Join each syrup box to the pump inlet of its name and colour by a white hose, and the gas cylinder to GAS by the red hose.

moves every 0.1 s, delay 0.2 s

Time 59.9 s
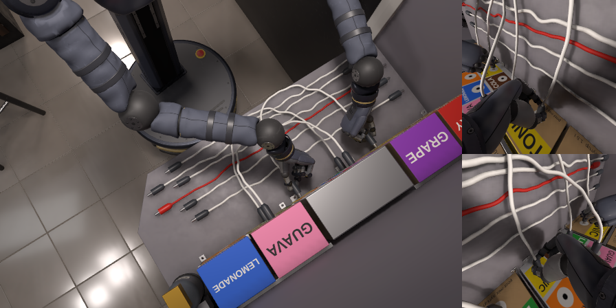C578 R542765284509562422573550547004t514533625i516560626m506545563r490543556l478542551e446716321 L596766319568562460573450547005t514467624i516440625m507455562r490457556l478458551e555707418

R504500491t501525490i504476490 L505498492t501476491i503523490
R504500491t502526489i505475489 L505498491t502474490i505525489
L504499492
Rt502525490 Lt501475490
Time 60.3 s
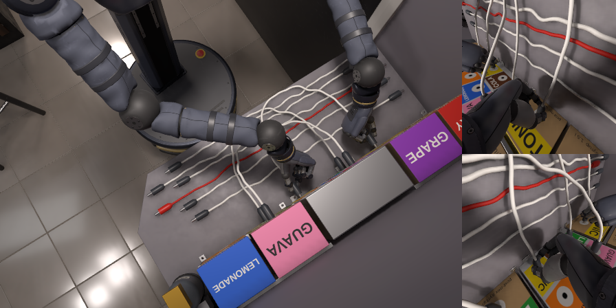C578 R543765282509562422573550547004t514533624i516560625m506545563r490543556l478542551e446715320 L597765318568562461573450547004t515467624i521441626m507455562r490457556l478458551e555707417

R502500494
hold
R502500495t501516495i503484494 L502499496t502484495i503515495
R501500497t500503499i500497499 L501500498t500497499i500503499
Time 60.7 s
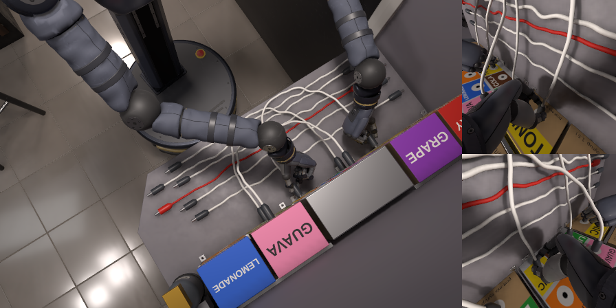C578 R543765282509562422573550547004t514533624i516560625m506545563r490543556l478542551e446715320 L597765317568562461573450547004t514467624i516441625m507455562r490457556l478458551e555707416

R499501501t500499500i500501500 L499501500t500501500i500499500
R496502505t500498500i499502500 L496502504t500503500i499498500
R495503509t500497500i499503500 L495502507t500503500i499497500
R495502510t501494500i500505500m500500502r500499501l500499501 L495501508t500505500i499495500m500500502r500501501l500501501
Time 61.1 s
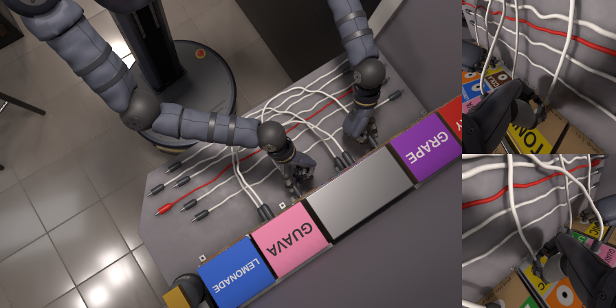C578 R543765283509561422573550547007t514532624i515562626m506545563r490543556l478542551e445716321 L596765317568562460573450547007t514469625i516439626m507455562r490457556l478458551e555707418

R497500507m500501504r500499502l500500503 L497500507t501504500i500495500r500501502
R498500503m500499506r500498506l500499503 L498500503m500501507r500502506l501502505
Rt501499500m500499504r500499504l501498506 Lm500503506r500501504l501501503
Rm500499506r500499507 Lt501500500m499501507r500503504l501501503
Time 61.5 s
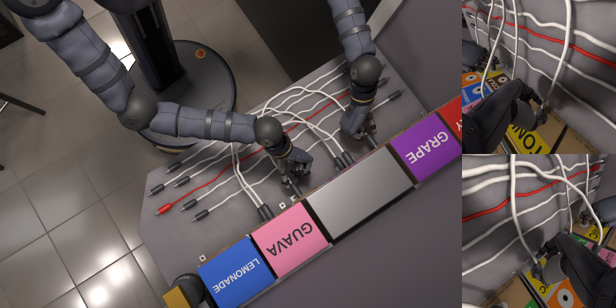C578 R541766286509561421573550547015t514526624i515567626m506545566r490542557l478541553e444718322 L595766321568562460573450547015t514474625i515434626m507455564r490458557l478459552e556708421

Rm500499505r500499505l500500503 Lm499499504r500501505l500501504
Rt500505500i500494500m500500505r500499504l500500503 Lt500494500i500506500m499499504r500501505l500501505
Lm500500503
Rt500505500i500493500 L499500500i500506500
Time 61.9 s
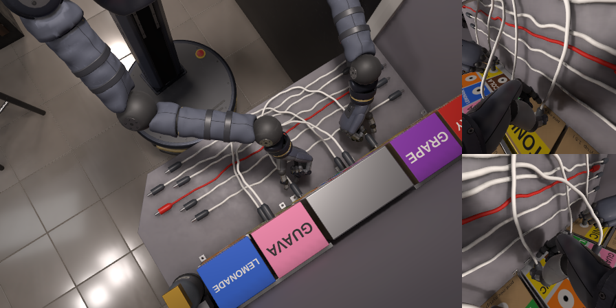C578 R541766286509561422573550547014t515526624i515567626m506543572r490540565l478540558e443718322 L595766320568562460573450547015t515474624i515433626m506456572r491460563l479461557e556708421

Rt500504500i501493500 Lt500495500i500506500
Rt500504500i501493500l501500500 Lt500496500i500506500
Rt500504500i501493500 Lt500495500i501507500
Rt500504500i501494499 Lt500496499i501506499
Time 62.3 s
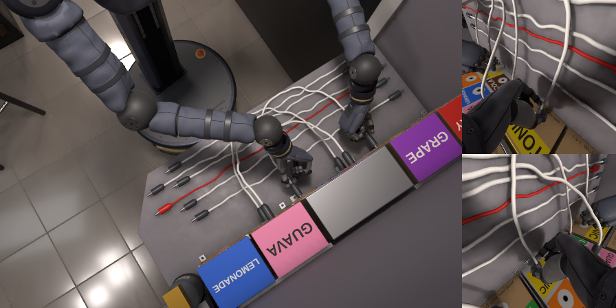C578 R541766286509561422573550547004t515532624i516559626m506544574r490540566l478539560e443718322 L595766320568562460573450547004t515467625i516441626m506457574r490460566l478461560e555708421

Rt500505499i501493498 Lt502484494i503517493m500500498r500499498l501499498
Rt502520492i504479490m500500498r500501498l500500498 Lt503474489i505525487m500500497r500500497
Rt504533484i507467481m500500497r500500497 Lt503472487i505526486m500500497l501500497
Rt505541477i509459473m500500497l501500497 Lt503471488i506528486m500500497r500500497l501500497
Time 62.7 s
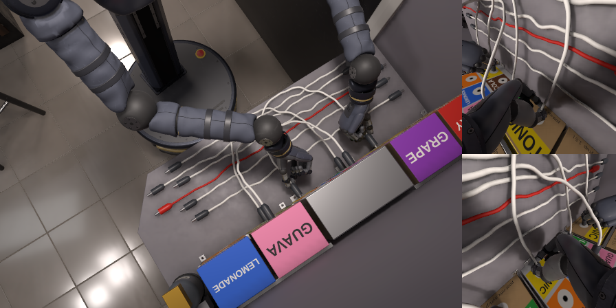C578 R541766286509561422573550547001t515534625i517555626m506544574r490540566l479539560e443718322 L594766320568562460573450547000t515465624i516445626m506457573r490460565l479461559e555708421

Rt505541477m500500497r500500497 Lt503471487i506529485m500500497r500500497
Ri510459472m500500497r500500497l501501498 Lt503470486m500500497l500500498
Rt506541476i510458471m500500497l500500498 Lt503469486i506531484m500500497r499500497l500500498
Rt506542475i510457470m500500497r500500497l500500498 Lt504468485i507531483m500500497l500500498
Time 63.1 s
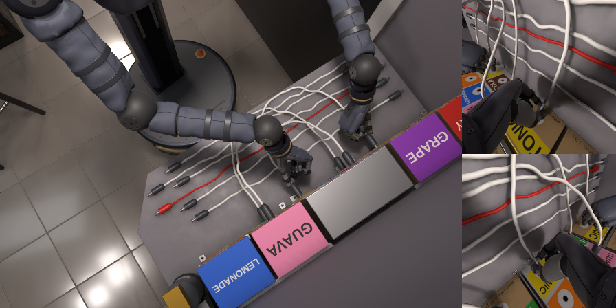C578 R541766286509561422573550547000t515536624i517553625m506544570r490540562l479539556e443718322 L594766320568562460573450547000t515464624i516445625m506456569r491460561l480461556e555708421

R501499498t506543474i510456469m500500497l500500498 L501499499t504467484i507532482m500500497r500499497l500499498
R502499497m500500497r500501497l500501498 L503499497t504466483i507534481m500500497r500499498l500499498
R503498494m500500497l500501498 L504498495t505464482i508536479m500500497r500499498
R504498490500500500500 L506497492500500500500t506460478i509539475m500499498r500499499l500499498
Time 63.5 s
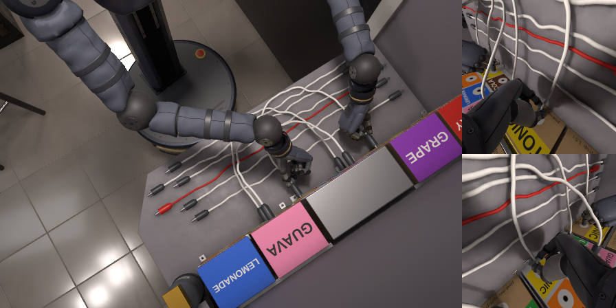C578 R541766286509562422573550547000t515537624i517554626m506544567r490540559l479540554e444718322 L595766320568562460573450547000t515464624i516445626m506456566r490460558l479460553e555708421

R506498486m500501498r500501498l500501498 L508497488t506456474i510542471m500499498
R508499482 L510497484t506455473i510543470r500499499l500499499
R509499479 L512497481r499499499
R510499476m500500499r499502499 L514497479r499499499
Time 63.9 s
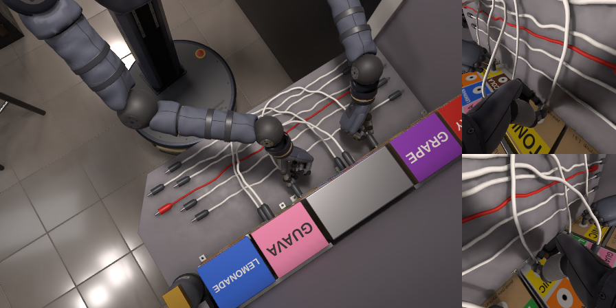C578 R541765285508562422573550547000t516537624i517554626m506545564r490541557l478541552e446716321 L595765320567563461573450546000t516464624i517446626m506455563r490459557l478459551e555707418

R511499472 L515497476
R511500473 L515497475
L514496478
R509499477 L512497480
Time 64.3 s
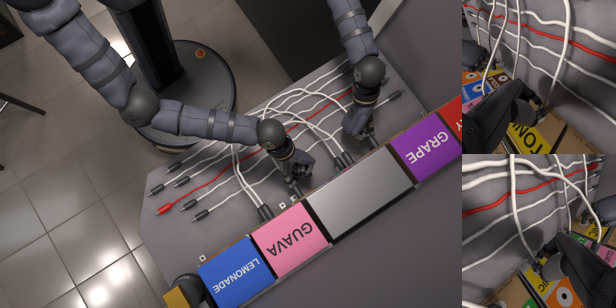C578 R542765284508563423572550548000t517538623i518556626m506545563r490543556l478542551e447715320 L596765319567564462573450546000t517462624i517444626m506455563r490458556l478458551e555706415

R507500482 L509498485
R504501487 L506499489
R503501492 L504500493
R503501493 L503500494
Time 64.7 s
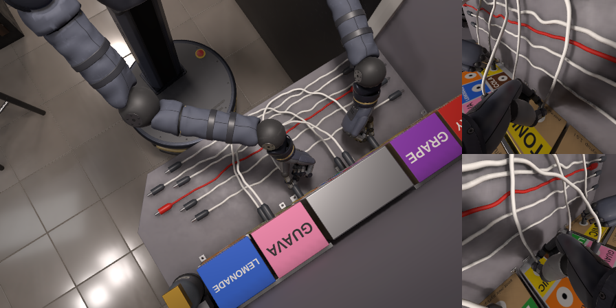C578 R542765284508563423572549548000t517538623i518556626m506545563r490543556l478542551e446716320 L596765319567563462573450546000t517462624i517443626m506455563r490458556l478458551e555707417

R503500493 L503500494
hold
R503500492
R503500493
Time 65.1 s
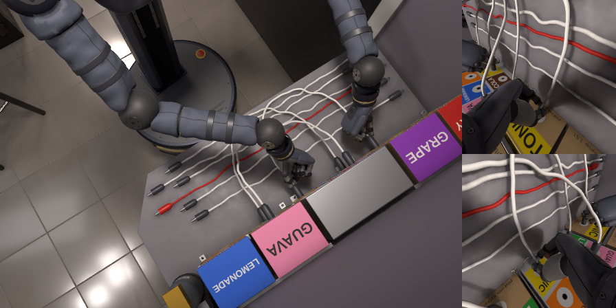C578 R542765284508562422573550547000t516538623i517556626m506545563r490543556l478542551e445716321 L596765319567563461573450546000t516461624i517444626m506455563r490458556l478458551e556707418

Rt505539478i509455471 Lt505460476i509544471m500500501r500499500
R503499494t503524489i505472485m500500502r500500503l501499502 L502499494t502475488i505528485m500500503r500500503l501501503
R503497496t500501499i500498497m500499507r501497505l501498506 L501497495t499499498i500503497m500503506r500501504
R503494499t499489501i498511499m500499510r500499507 L499494497t499511500i499489499m500501510r500502508l501502507
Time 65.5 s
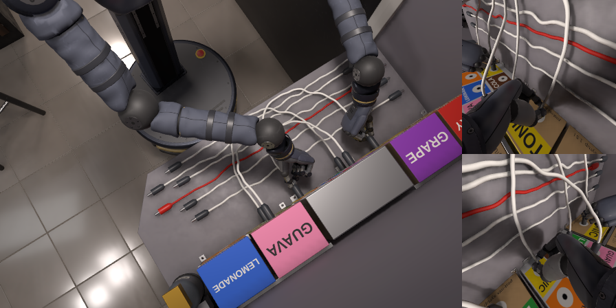C578 R542765285508562422573550547000t516538623i517556626m506545563r490543556l478542551e445717321 L596765319568562461573450546000t516462624i517444626m506455563r490458556l478458551e556707418

R502490503t499488501i498513499r500499504 L495491499t499512500i498487499r500501504l500501504
R500487509t498487501i498513500m500500505r500500502l500500502 L491488502t498513501i498488500
R494485515499503500500t499495500i499506500r500500502l500500502 L490487510498498501500t499505501i499495500m500500502r500500502l500500502
R486479521498510499500i500500501 L491481522495495504500i500500501
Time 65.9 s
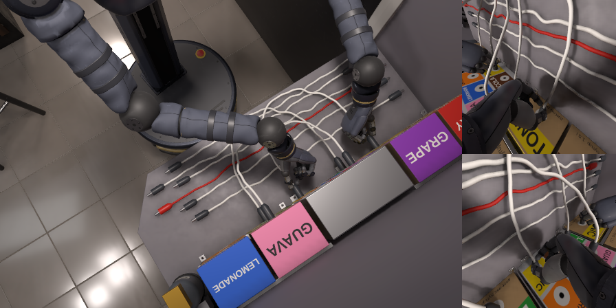C578 R543762285509562422573550547011t515528624i515565625m506544572r490541562l479540557e445717321 L594763318568562460573450547012t515472624i515434625m507457573r490459563l479460557e556707421

R478475524498515499500t500502500r500500502l500500502 L494479532492492506500t500498500
R473476523497517499500i500498500 L499481534491489507500r500500502l500500501
R471478519497518499500r500499501l501500501 L504486530491488507500
R470480516497519499500r500499501 L506490524492487505500
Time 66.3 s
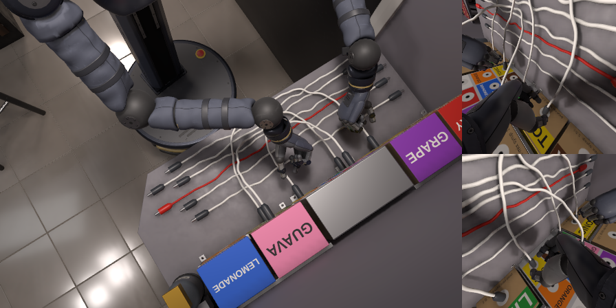C578 R535753294497560420580549534015t515526624i515568626m506544574r490541564l478539559e441722325 L591755329567563461571459557015t515474624i515432626m507457574r490459565l478461559e557707437

R471481515497519499500 L507494518493486504500
R471481516497519499500r500500501 L508496515493485503500
R472481516497518499500 L509497513494485503500
R472482514497518498500 L509498511495485502500
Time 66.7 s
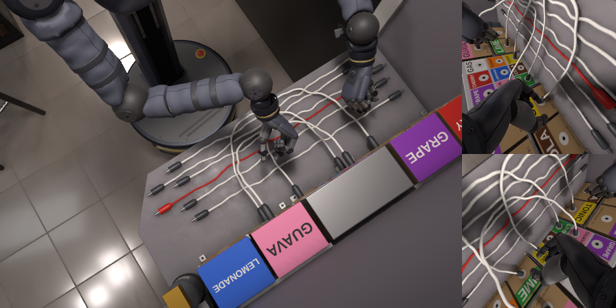C578 R522744301477557421587548509014t515526624i515567625m506544574r490540566l479539560e438725330 L594751339570564468560472575015t515474624i515432626m507457574r490459566l478461559e555708448

R473484508497518497500 L509498509495484501500
R475489499497518496500 L509499507496484501500
R477494491496517494500 L509500505496484501500e483518495
R478498484496517493500 L510500505496484501500
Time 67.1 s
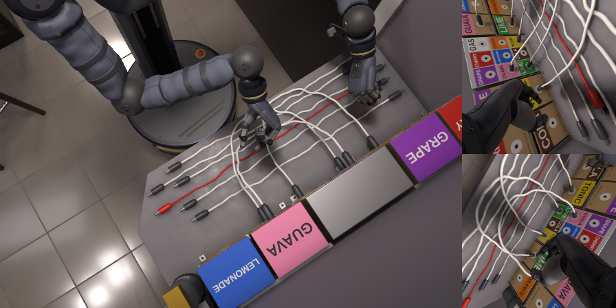C578 R509737306459555427588544484014t515526624i515567625m506544574r490540566l479539560e436728334 L598750344574564479541481589015t515474624i515432626m507457574r490459566l478461559e550713450

R479500479496516492500 L509500506496484501500
R481502476496515491500 L510499506496484501500
R481503476496515491500 L510500506496483501500
R481503475496515491500 L510500506496483501500
